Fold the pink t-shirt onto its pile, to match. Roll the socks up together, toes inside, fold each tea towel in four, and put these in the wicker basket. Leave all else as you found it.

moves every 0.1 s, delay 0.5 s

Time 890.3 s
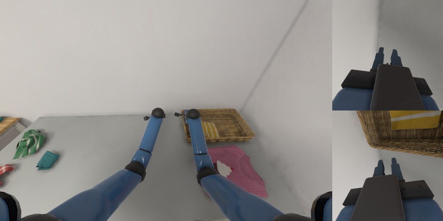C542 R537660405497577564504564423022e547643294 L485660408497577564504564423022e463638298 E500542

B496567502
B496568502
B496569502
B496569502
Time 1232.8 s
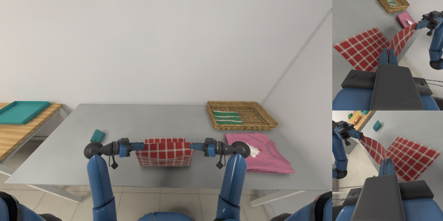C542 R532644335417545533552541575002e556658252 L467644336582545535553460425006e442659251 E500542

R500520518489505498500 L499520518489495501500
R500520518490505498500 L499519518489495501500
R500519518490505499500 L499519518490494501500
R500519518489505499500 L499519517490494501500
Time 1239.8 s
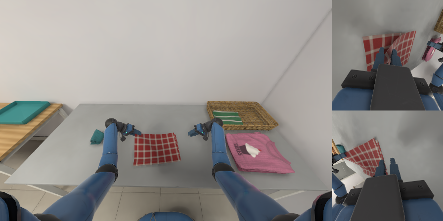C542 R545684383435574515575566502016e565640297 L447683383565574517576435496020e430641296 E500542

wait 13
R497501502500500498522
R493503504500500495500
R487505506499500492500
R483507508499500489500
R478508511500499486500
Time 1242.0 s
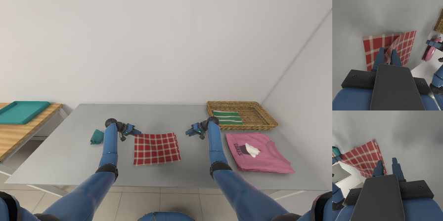C542 R539687387446583514584555501038e561639299 L447683383565574517576435496020e430641296 E500542

R473505512506497484500
R472503511507497485500
R472501510507497487500
R474500509507497488500
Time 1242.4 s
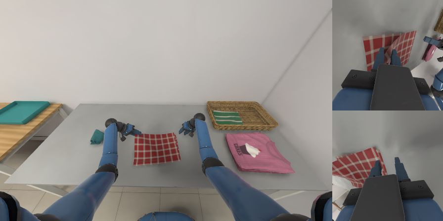C542 R529690392465592515594535504038e551636303 L447683383565574517576435496020e430641296 E500542

R478500507506497490500
R484499504505498493500
R490499503503499496500
R495500501
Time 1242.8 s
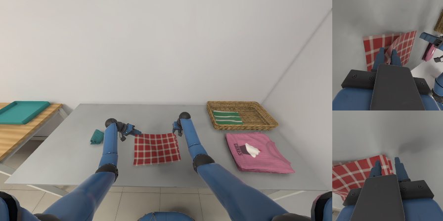C542 R516691397485596522599513510038e540633305 L447683383565574517576435496020e430641296 E500542

R499499500501500500500
hold
hold
R500500500
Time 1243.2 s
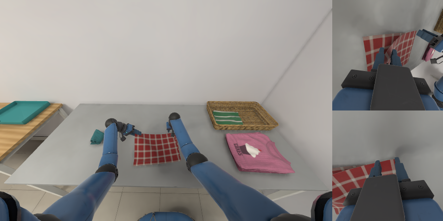C542 R509692399496596529599500514038e534632306 L447683383565574517576435496020e430641296 E500542

hold
hold
hold
hold
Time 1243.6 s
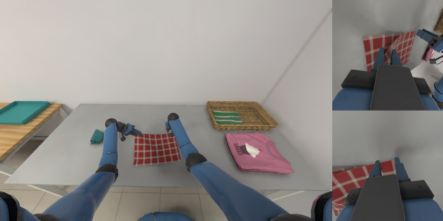C542 R509691399496595530599500514038e534632305 L447683383565574517576435496020e430641296 E500542

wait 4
R497498498500499500462 L500500500499499501524
R494496496 L500501500
R490495494500499500500 L500502501500500500500
R486493492501498501500 L500503502
R481492489501496501500 L500504502
R478492487500496501500 L501505502
R477493487500496502500 L501505503
R477495487501496502500 L501505503
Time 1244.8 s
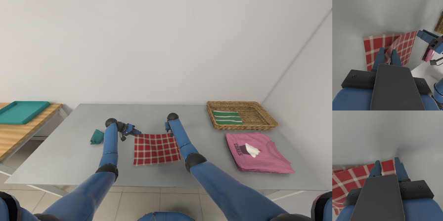C542 R506690398495595530599500515024e533633304 L447684384564575517576436496028e430641296 E500542

R476498486501496502500 L501505502
R476500486500497501500 L501505502
R477502486500497501500 L501505502
R477504486500497502500 L501505502
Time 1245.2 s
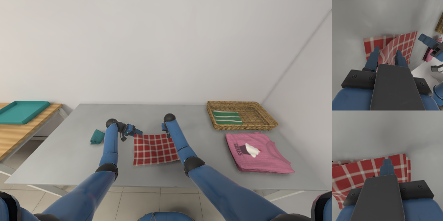C542 R497687393492595530598502521000e530635300 L447686385564575517576435496044e430640298 E500542

R477505486499497502500 L501505502
R477506486499497502500 L501505502
R477508486500496502500 L501505502
R479510487500497501500 L500504502
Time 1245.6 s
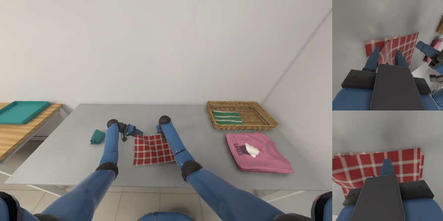C542 R488686388489595530597504525000e527637297 L447688386564575517576435496044e430639299 E500542

R482510488500497501500 L500503502
R485508491 L500503501
R489507493500499501500 L501502500
R493504496500499501500 L501501500
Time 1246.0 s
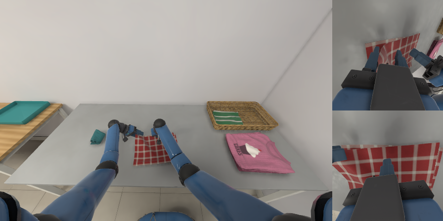C542 R476690381484594529595507531000e524638294 L448691387564575517576435496044e430638300 E500542

R497502497
hold
hold
hold
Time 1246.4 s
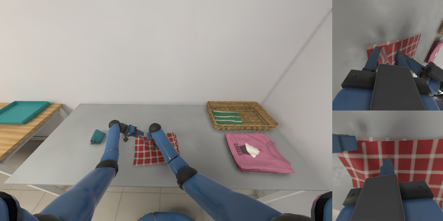C542 R470693377482594529594507533000e522639292 L448692387564575517576435496044e430637300 E500542

R500501500
R500502500
R500503500
R500504500500500501500
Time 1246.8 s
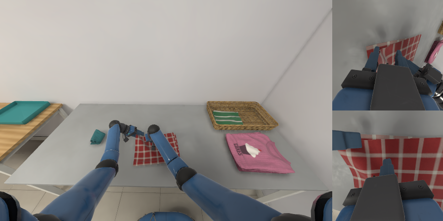C542 R469694376482594528594508534000e522639291 L448692387564575517576435496044e430637301 E500542

R500505500
R500505500
R500504500
R500503500
hold
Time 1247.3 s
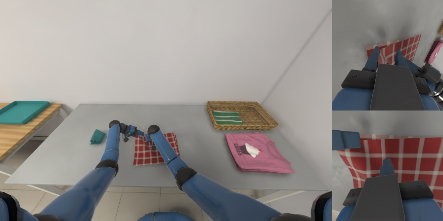C542 R469696376481594528594509534000e522639291 L448692387564575517576435496044e430637301 E500542

hold
hold
R500500500
R500502500
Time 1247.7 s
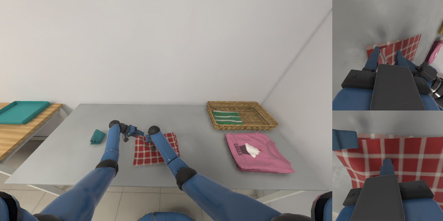C542 R469698376481594528594509534000e522639292 L448692387564575517576435496044e430637301 E500542

R499503500
R499503501
R499503501
R500504501
hold
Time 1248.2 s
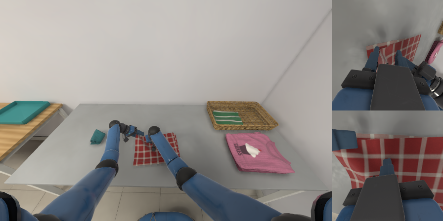C542 R469698376481594528594509534000e522639292 L448692387564575517576435496044e430637301 E500542

hold
R500505500
hold
R500506500
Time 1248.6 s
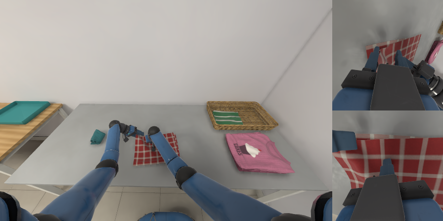C542 R468699377481594529594509534000e522638293 L448692388564575517576435496044e430637301 E500542

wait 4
L498500502
L497500502
L496500503
L496500503
L496499503
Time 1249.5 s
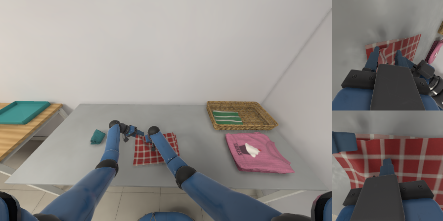C542 R468699377481594529594509534000e521638293 L448692388564575517576436496044e430637301 E500542

L495499503
L495499503
L496499502
L496500502
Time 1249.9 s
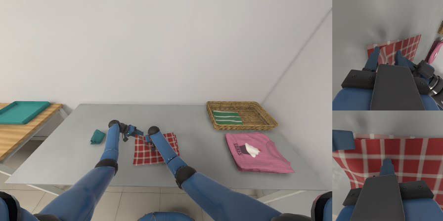C542 R468699377481594529594509534000e521638293 L447692388564575517576435496044e429636302 E500542

L495500503
L495499503
L496499503
L497499502
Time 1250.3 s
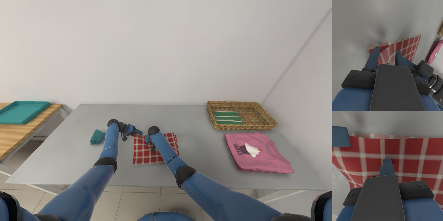C542 R468699377481594529594509534000e521638293 L445691389564575517576435496044e428635303 E500542

hold
hold
L500501501
hold
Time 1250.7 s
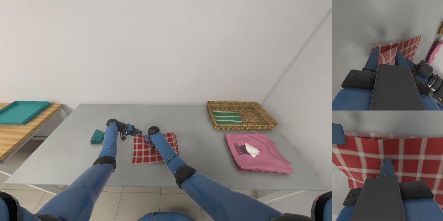C542 R468699377481594529594509534000e521638293 L443691390564575517576435496044e427634304 E500542

R501507499
hold
hold
hold
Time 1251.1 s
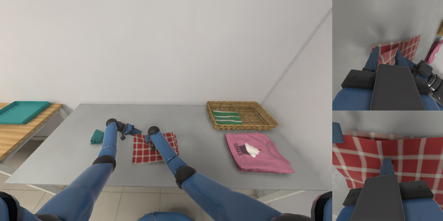C542 R468699377481594529594509534000e521638293 L443690390564575517576435496044e427634305 E500542

hold
hold
hold
hold
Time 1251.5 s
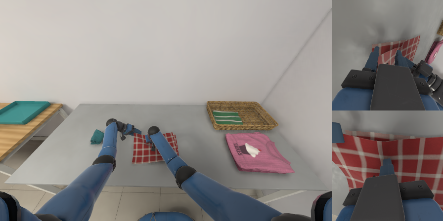C542 R468699377481594529594509534000e521638293 L443690390564575517576436496044e427634305 E500542

hold
hold
hold
hold
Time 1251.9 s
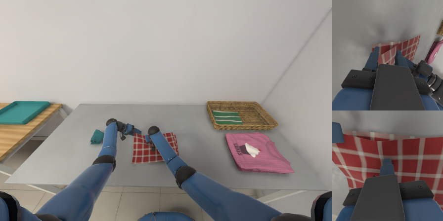C542 R468699377481594529594509534000e521638293 L443690390564575517576436496044e427634305 E500542

hold
hold
hold
L498500501
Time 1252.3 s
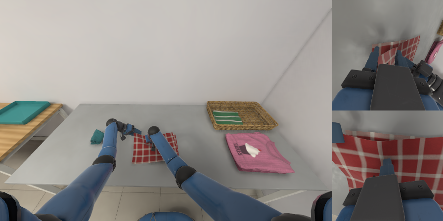C542 R468699377481594529594509534000e521638293 L443690390564575517576436496044e427634305 E500542

L497499502
L496499502
L496499502
L496499502
L497499502
R501507499 L496499502
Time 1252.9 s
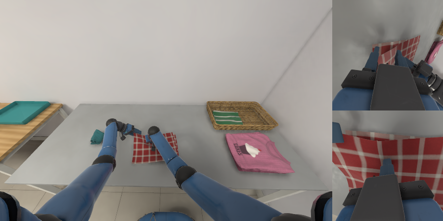C542 R468699377481594529594509534000e521638293 L442690391564575517576436496044e427633305 E500542

L496499502
R501507499 L496499502
L495499502
L495499502
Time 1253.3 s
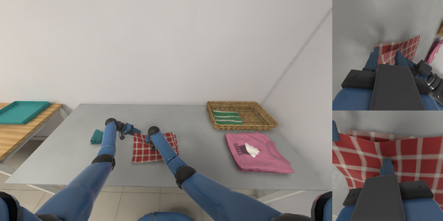C542 R468699378480594529594509534000e521638293 L441690391564575517576435496044e426633306 E500542

L495499502
L496499502
hold
R502508498
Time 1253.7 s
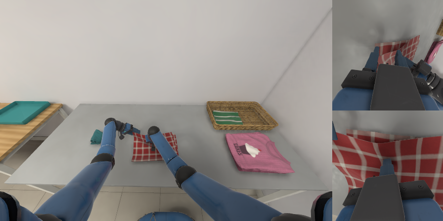C542 R468699378480594529594509534000e521638293 L440689391564575517576435496044e425632306 E500542

hold
hold
hold
hold
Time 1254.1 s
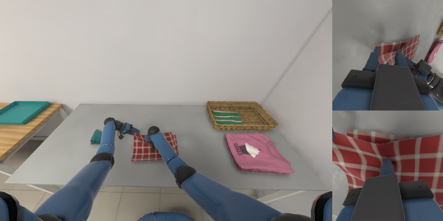C542 R467699378480594529594509534000e521638293 L439689391564575517576435496044e425631307 E500542

hold
hold
hold
hold
hold
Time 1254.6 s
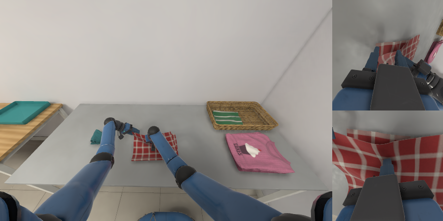C542 R467699378480594529594509534000e521638293 L439689391564575517576435496044e425631307 E500542

hold
hold
hold
hold
